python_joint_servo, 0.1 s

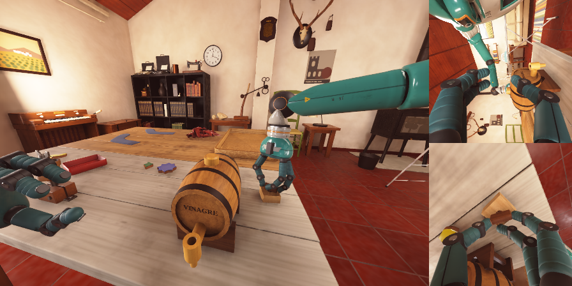R joints 66 67 -55 90 -94 81 10, 494 -306 48, -9 12 -99, -91 -42 3, 19, tips 0 -23 145, 12 26 147, -12 0 143. L joints 93 60 -117 84 -158 -81 -152, 391 105 179, -41 -91 7, 13 -13 -98, 36, tips 0 27 146, 12 -26 146, -12 -26 147. Torso joints 435. Base. Camera 192 -30 297, 91 -30 -30, -32 -95 0
right.servo_j([1.154, 1.168, -0.962, 1.563, -1.642, 1.406, 0.178])
right.gripper.move(0.019)
right.move_thumb(0.000, -0.023, 0.145)
right.move_index(0.012, 0.026, 0.147)
right.move_middle(-0.012, 0.000, 0.143)
left.servo_j([1.621, 1.041, -2.045, 1.468, -2.755, -1.420, -2.654])
left.gripper.move(0.036)
left.move_thumb(0.000, 0.027, 0.146)
left.move_index(0.012, -0.026, 0.146)
left.move_middle(-0.012, -0.026, 0.147)
torso.move(0.435)
base.move(0.000, 0.000, 0.000)

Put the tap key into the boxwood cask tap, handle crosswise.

right.servo_j([1.181, 1.195, -0.945, 1.590, -1.615, 1.444, 0.191])
right.gripper.move(0.003)
right.move_thumb(0.000, -0.012, 0.142)
right.move_index(0.012, 0.011, 0.143)
right.move_middle(-0.012, -0.002, 0.143)
